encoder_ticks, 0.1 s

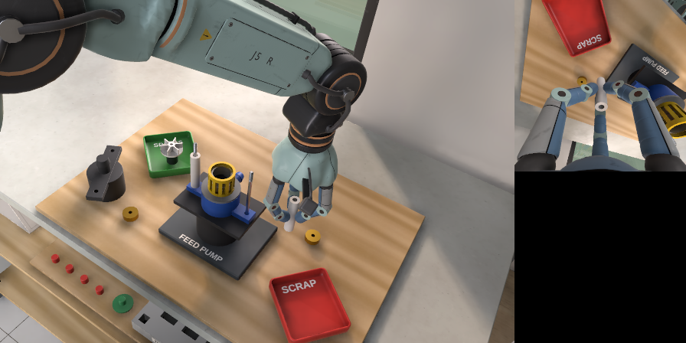R joints 33 27 84 7 60 -118, 452 -293 135, 0 0 -100, 13 99 0, 10, tips 0 -12 146, 12 7 146, -12 7 146. Torso joints 166. Camera -19 -392 689, 67 24 -71, 41 -91 9
2422,2358,3003,2129,2727,702,10,0,-12,146,12,7,146,-12,7,146,166

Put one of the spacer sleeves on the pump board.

2422,2407,3019,2134,2658,693,0,0,-5,143,2,0,141,-2,1,141,166
